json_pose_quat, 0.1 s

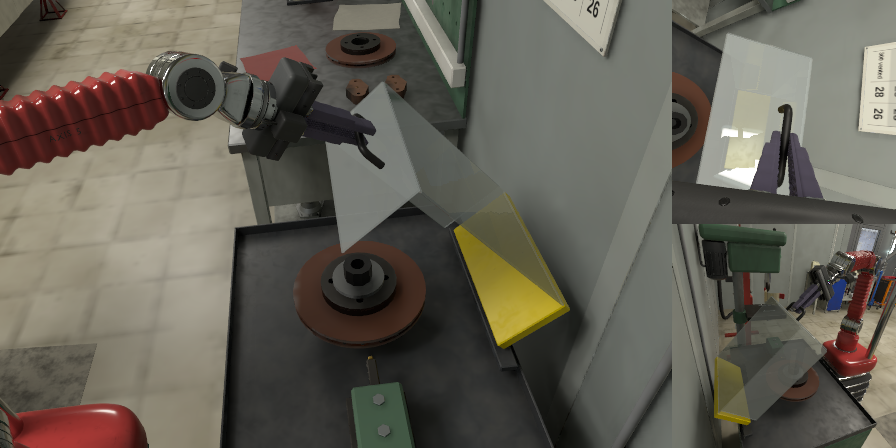R 619 302 1286, 79 30 -53, 56 0 83, 11. Camera 547 -382 1724, 2 74 -67, 99 -9 -7
{"arm": {"position": [0.619, 0.302, 1.286], "rotation": [0.231, 0.567, 0.668, 0.424], "gripper": 0.011}}

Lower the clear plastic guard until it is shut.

{"arm": {"position": [0.573, 0.300, 1.252], "rotation": [0.209, 0.589, 0.675, 0.392], "gripper": 0.000}}
